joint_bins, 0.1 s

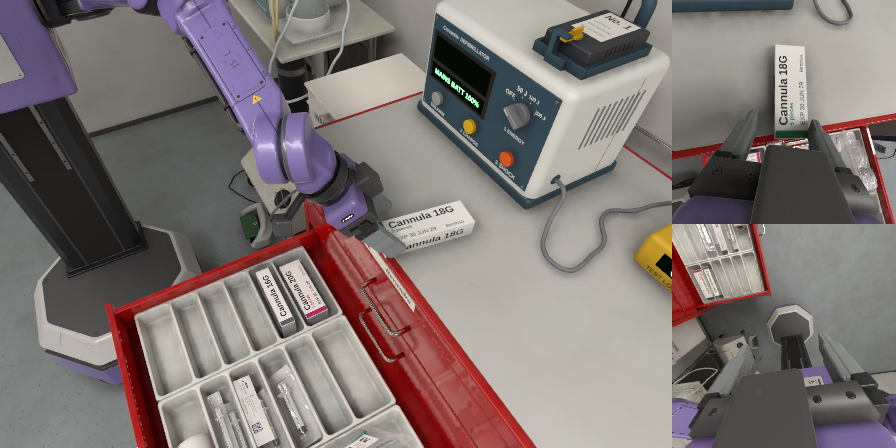R joints 137 13 83 77 86 131 -161, 419 0 1186, 0 0 -100, 0 -100 0, 94. L joints 113 23 19 44 -48 -73 104, 693 514 920, 19 58 -79, 95 -31 0, 72. Torso joints 670. Camera 1047 257 1436, -58 29 -76, 46 89 -2

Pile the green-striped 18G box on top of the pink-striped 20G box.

128 128 128 128 128 128 128 255 128 129 129 128 130 126 127 196 128
